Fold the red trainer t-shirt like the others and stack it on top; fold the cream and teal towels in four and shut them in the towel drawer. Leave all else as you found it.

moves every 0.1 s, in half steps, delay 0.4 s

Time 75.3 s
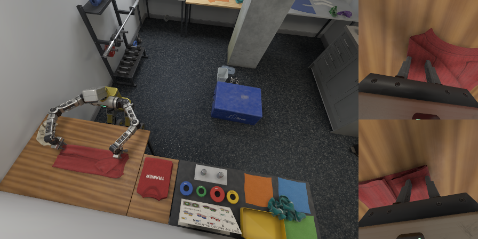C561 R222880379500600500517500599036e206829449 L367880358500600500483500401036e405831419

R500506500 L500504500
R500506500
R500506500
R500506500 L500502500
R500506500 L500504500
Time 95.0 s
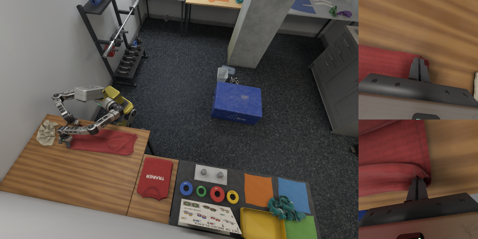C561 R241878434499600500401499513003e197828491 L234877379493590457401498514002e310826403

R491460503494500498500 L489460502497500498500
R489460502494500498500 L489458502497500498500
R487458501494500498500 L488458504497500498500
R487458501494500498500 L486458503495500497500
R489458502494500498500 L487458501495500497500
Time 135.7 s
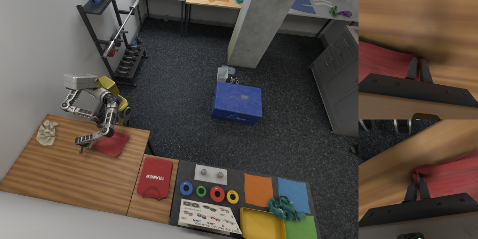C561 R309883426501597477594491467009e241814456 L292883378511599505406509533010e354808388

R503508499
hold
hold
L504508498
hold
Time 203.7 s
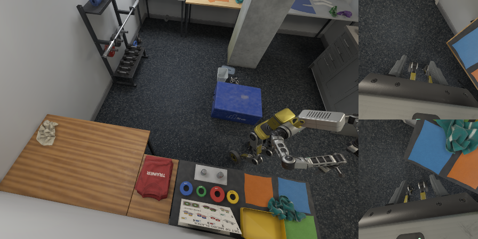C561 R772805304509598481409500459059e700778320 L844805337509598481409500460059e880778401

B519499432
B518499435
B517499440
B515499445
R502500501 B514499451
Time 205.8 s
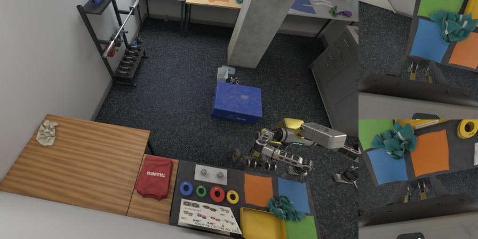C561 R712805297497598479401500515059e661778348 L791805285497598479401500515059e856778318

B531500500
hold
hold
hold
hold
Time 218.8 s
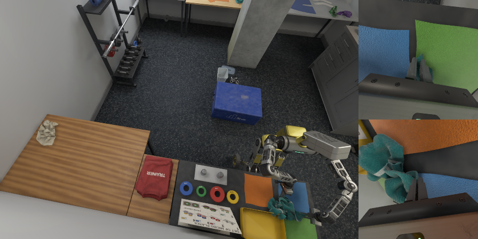C561 R735875268497583445518555582003e673797309 L772876231493600501469499405006e826810281

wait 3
R498492499507508497500 L500490500497506501500
R497482498512516493500 L500478500496512502500
R497476498514520493500 L500474500495516504500
R496476499514520493500 L500476500495516504500
R497478498514518493500 L500476500495516504500
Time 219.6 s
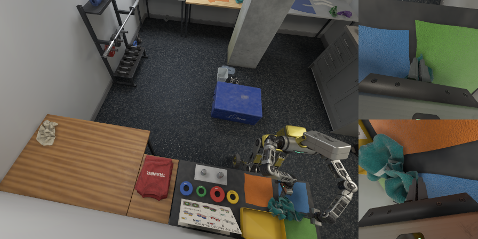C561 R735875268497584446519554582003e673797309 L772876231493600501469499405005e826810281

R495478497514518493500 L500474500496516502500
R495478497513520495500 L500474500496516502500
R497478498513520495500 L500476500495516504500
R498478499513520492500 L500476500495516504500
R498478499513520492500 L498476499495518504500
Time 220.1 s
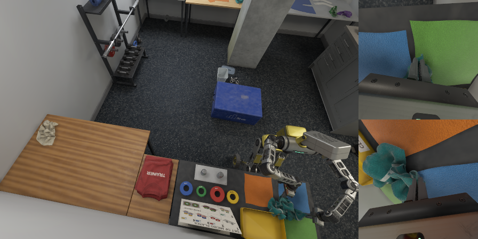C561 R734868267494591459538540584003e672794310 L772869231490599497454493411005e830806282

R497478498514520493500 L498476499495516504500
R498476499514520493500 L500476500495516504500
R497474498514518493500 L499474502495516504500
R494472498512516493500 L499470502495514504500e509482504
R489468495507506497500 L499466502495504504500
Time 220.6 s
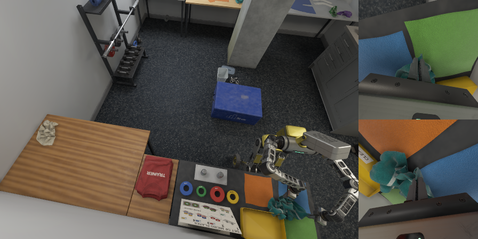C561 R733862267494596472555526579003e672792310 L771862231486599494442487420005e833804283

R486462493499496502500 L497462505496496502500
R483458493496490502500 L496458507496490502500
R480456494496490502500e489478517 L496454507498488503500
R481454492496490502500e490476518 L496454507497490505500
R481454492498490503500 L497454508496490502500
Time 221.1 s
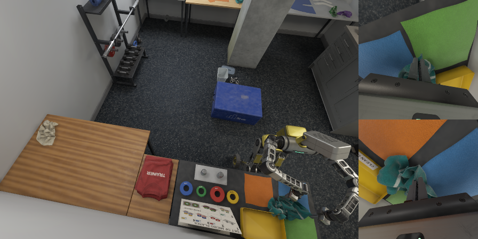C561 R731853265495598480563519576003e671790312 L771853232482598491437482425005e835799284

R481454492498488503500 L498454506496488502500
R480454491495488504500 L496454507495488504500
R481456492495488504500 L496456507495488504500
R481456492496490502500 L496456507496488502500
R481458492496490502500 L494458506496490502500
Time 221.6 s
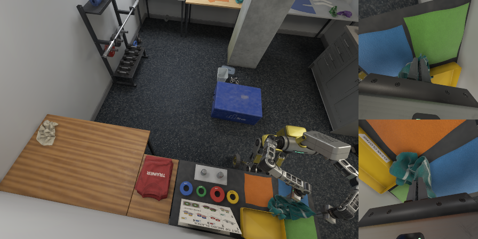C561 R726842264495597477555522580003e669785315 L770842234481597487445478420005e837795286

R481460492496490502500 L493458507496490502500
R484460492496488502500 L493460507497490501500
R484460492499488502500 L492460509497490501500
R483462493499490502500 L493462510496490502500
R484460492496490502500 L494460508496490502500
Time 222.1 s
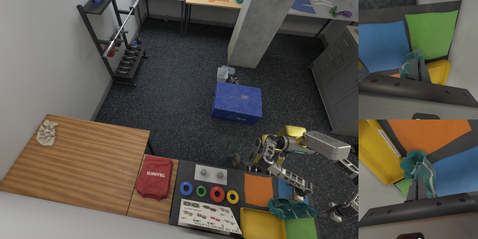C561 R720829261495596472546527585003e666781320 L769829236480596480455473415005e838788288

R484460492496490502500 L494460508497490501500e493472510
R482462490497490501500 L493460507497490501500
R484462492497490501500 L493462507496490502500
R484460492496490502500 L494462508496490502500
R484460492496490502500 L494460508497490501500
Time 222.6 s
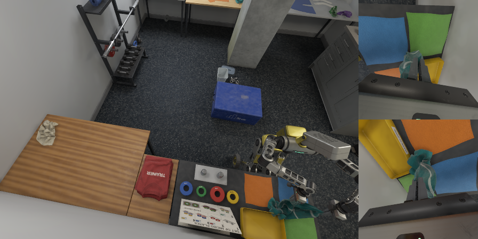C561 R716818259496595469537530588002e664779323 L767818238481595476463470412005e836782290

R483462493497490501500 L494460508497490501500
R483460493497490501500 L492460509496490502500
R486458493496490502500 L492458509496490502500
R487456494493492503500e504482512 L493456507493492503500
R488454497491494503500 L494454506491494503500
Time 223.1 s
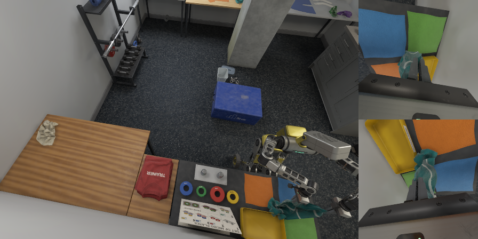C561 R712809257498594467529532590002e664777324 L765809240483594472471468410005e834777292

R489452498488496504500 L494452506489496502500
R488452497488496504500 L492450504489496502500
R488452497489496502500 L491450503489496502500
R489450498489496502500 L492450504488496504500
R489450498489496502500 L491450506488496504500
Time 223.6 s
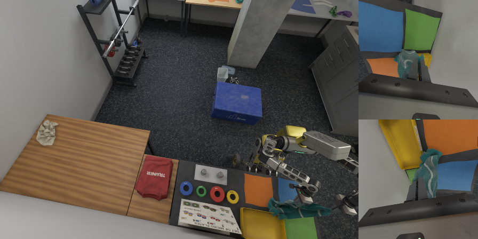C561 R708797256499592461522538590002e664774327 L763797242483592465478462410005e832772294

R489450498488496504500 L491450506488496504500
R488450499486496503500 L492452504489496502500
R489450498487496501500 L492450504487496501500
R488450497489496502500 L492450504487496501500
R489454498491496503500 L494454506489496502500
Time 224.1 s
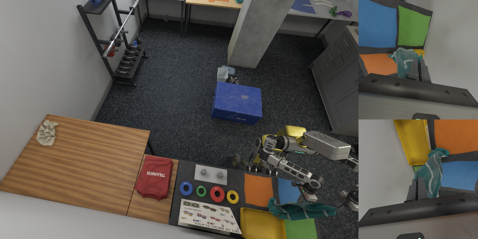C561 R705783255499588452518548586002e664770330 L761783244482587455482452414005e829766298

R496472499493498503500 L496472502493498503500
R498490499
hold
L500500500
hold
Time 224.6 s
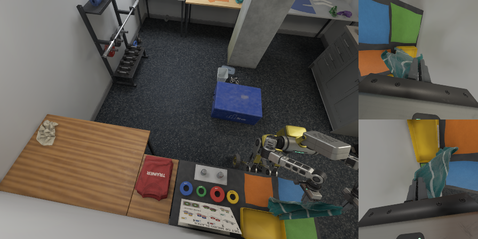C561 R702770255499582443514557581002e666766332 L759770245482582445486443419005e825761302

hold
hold
hold
Le501494506
R499494502e499492504 L500494500e501488506
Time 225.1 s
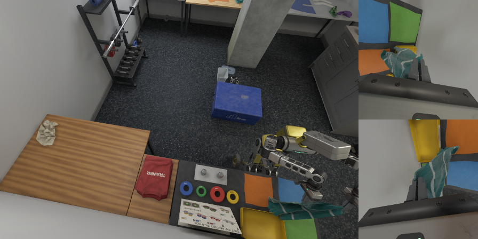C561 R702770255499582443514557581002e666766332 L759770245482582445486443419005e825761302

R499482502e499480504 L500482500e501480503
R502466501e499466502 L500468500e500468500
R502456501e500458500 L500454500e497458501
R500446500e504452501 L502446501e493454503
R500450500e504456501 L502450501e496456502
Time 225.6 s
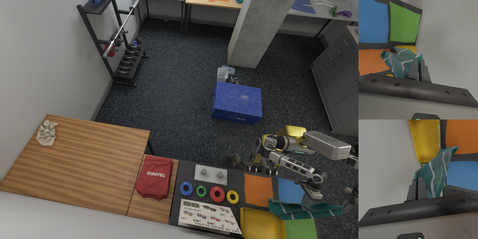C561 R702769255499582443514557581002e666766333 L759769245482582445486443419005e825759303

R502458501e500460500 L502454501e499458502
R502462501e497462501 L502454501e502460501
R502460501e497462501 L502450504e502458501
R501460503e497460501 L506448506e503456502
R502458504e497460501 L507446504e505456503
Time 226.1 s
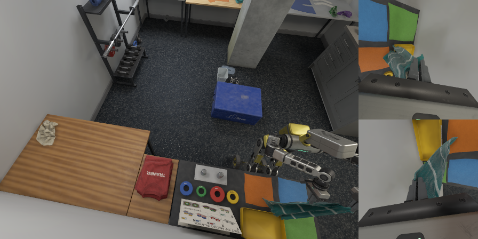C561 R702757255499582443514557581002e667755333 L759758244483582446485443419005e824749303

R502456504e499458502 L507440504e504454505
R504458505e497460501 L507442507e504454505
R501508503e493502500 L498514499e508502496
Re500528500 L497536493e499530497
hold
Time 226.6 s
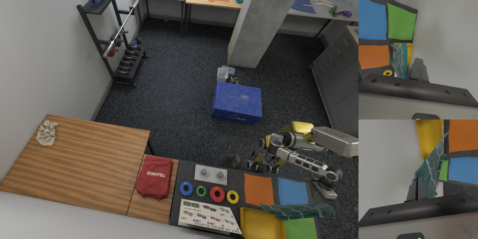C561 R701746254499582443514557581002e667744333 L759747244482582446486443419000e824739303

R502492501
hold
hold
hold
hold
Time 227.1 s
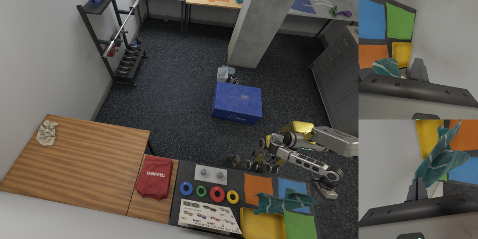C561 R702746254499582443514557581002e667743333 L759746244482582445486443419000e825737303

hold
hold
hold
hold
hold
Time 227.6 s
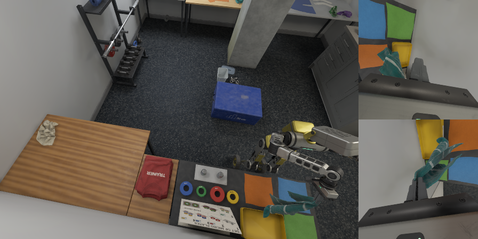C561 R702746255499582443514557581002e667743333 L759746244482582445486443419000e825737303

R504482501494500501500 L519516511506500499509
R509464501492500502500 L542534521508500498514
R512456503489500502500 L552540523510500499500
R512458503489500502500 L552540523510500499507
R508458503489500502500 L546542524511500498500
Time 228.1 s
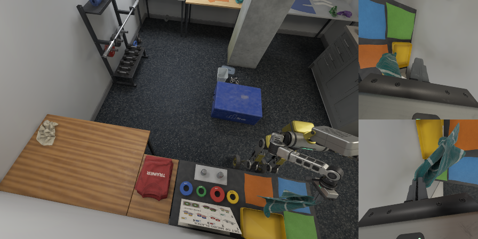C561 R702745255498581442514558580002e667742333 L760748245482583446486444418000e827737303

R508458503490500501500 L546542524511500498508
R511458502490500501500 L549540524511500498500
R511458502489500502500 L551540525509500497507
R511458502489500502500 L549540524509500497500
R509458504489500502500 L548540522511500498507
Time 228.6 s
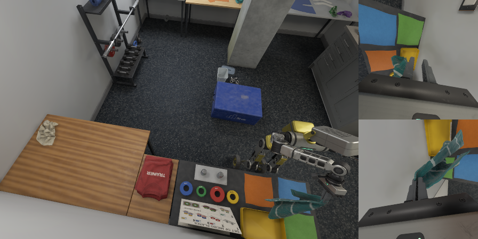C561 R705733256497576435513565575002e671738334 L774759251483587454485452414029e842743303

R511458502489500502500 L548540522511500498500
R509460501489500502500 L549540524510500499507
R511460502489500502500 L549538524510500499500
R509460504490500501500 L546536521509500497500
R506476502493500500500 L529522515507500497500
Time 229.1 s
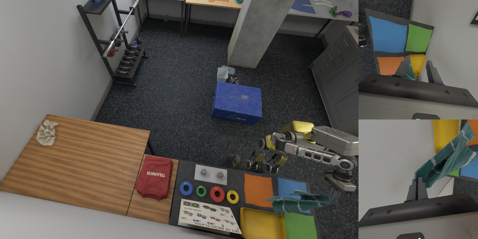C561 R707722256496569428511572568002e676734335 L787770258485591462484460410043e856749305

R500492500 L508508506
hold
L498500499
hold
hold
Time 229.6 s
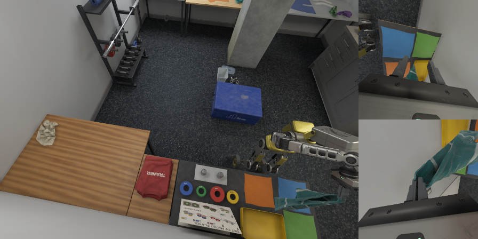C561 R710715257496564423511577563002e679732336 L797777262486594468484466407050e864755308

hold
R500496500 L500496500e501492506
R500486500e501484503 L500486500e501480506
R502470501e501468503 L500470500e502470501
R502460501e499460502 L500462500e500462500
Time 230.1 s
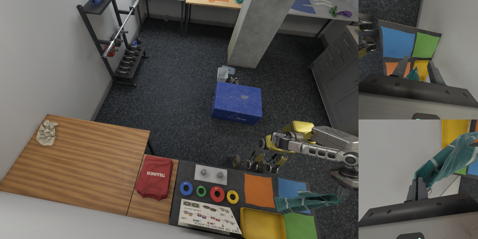C561 R709715257496564423511577563002e679732336 L796777262486594468484466407050e864755308

R500464500e497462501 L500464500e502462501
R500476500e497474501 L500474500e502474501
Re498490499
hold
hold
